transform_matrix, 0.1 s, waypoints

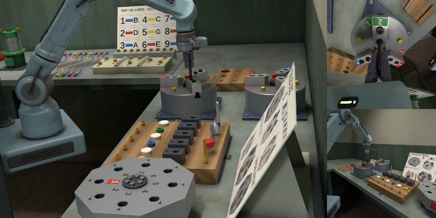R 576 -191 184, 1 -1 -100, -100 -9 -1, 7. Base. Camera -163 -1643 622, 37 86 -35, 90 -42 -9
matrix: 0.094 -0.996 0.010 0.576 -0.995 -0.094 -0.012 -0.191 0.012 -0.009 -1.000 0.184; gripper: 0.007
base: 0.000 0.000 0.000

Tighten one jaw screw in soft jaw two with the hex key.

matrix: -0.347 -0.938 -0.003 0.578 -0.938 0.347 -0.012 -0.190 0.012 -0.002 -1.000 0.184; gripper: 0.000
